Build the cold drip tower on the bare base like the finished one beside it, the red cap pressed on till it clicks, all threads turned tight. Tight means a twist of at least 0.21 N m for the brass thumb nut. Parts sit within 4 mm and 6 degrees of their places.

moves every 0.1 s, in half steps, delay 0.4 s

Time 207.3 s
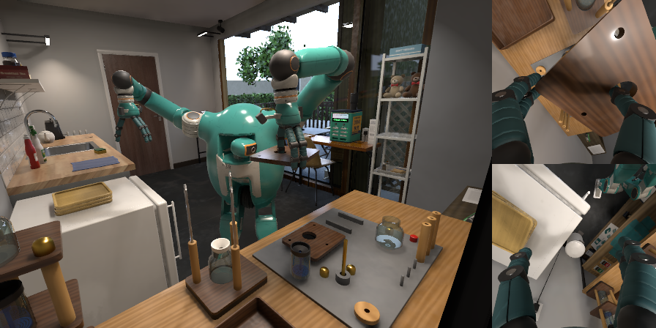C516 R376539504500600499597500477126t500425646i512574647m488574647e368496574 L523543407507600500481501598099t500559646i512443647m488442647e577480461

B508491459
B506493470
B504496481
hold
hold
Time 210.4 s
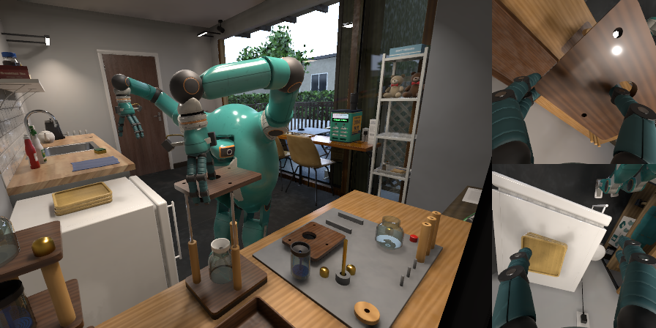C516 R360539533500600499587500451126t500425646i512574647m488574647e372496606 L475554387511599499508500600099t500559646i512443647m488442647e530488429

L498502499
L498510499
L500518500
L500514500
hold
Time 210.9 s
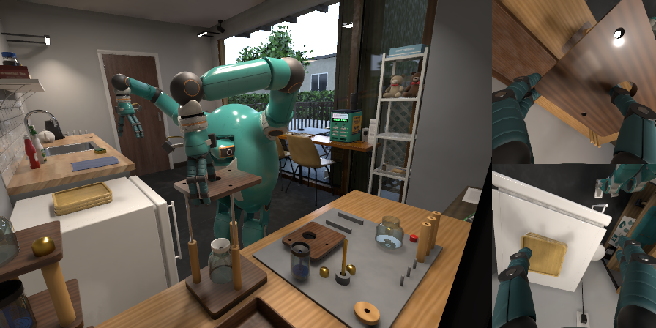C516 R360539533500600499587500451126t500425646i512574647m488574647e372496606 L475555387510599499508500600099t500559646i512444646m488442647e530488429

hold
hold
L498516499501500503500e502500501
L498536499500500504500
L498550499
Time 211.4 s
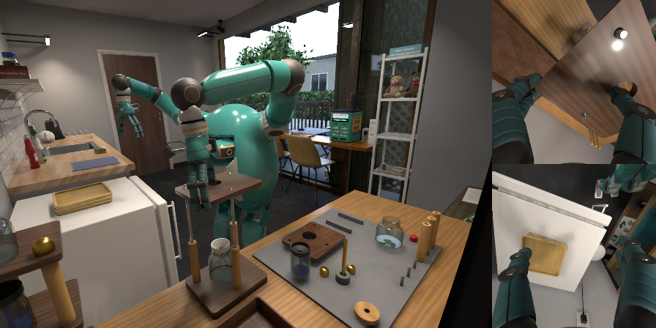C516 R360539533500600499587500451126t500425646i512574647m488574647e372496606 L475557387510599499508500600099t500559646i512444646m488442647e530489429

L498560499
L498566499
L498566499
L498566499
L499566497e492526490
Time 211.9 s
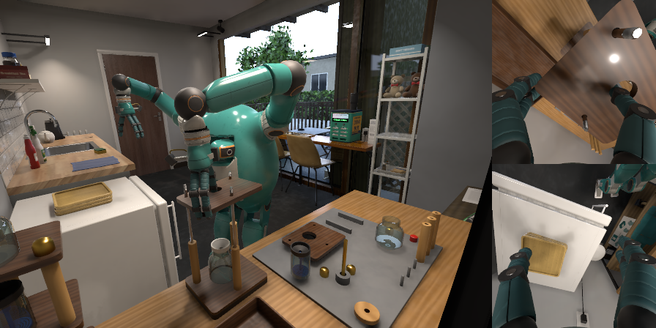C516 R360539533500600499587500451126t500425646i512574647m488574647e372496606 L475564387508600499508500600099t500559646i512444646m488442647e531491428

L498564499e489522490
L498558499e491522491
L498548499e493522492
L499530497e495514496
L498526499e495514496
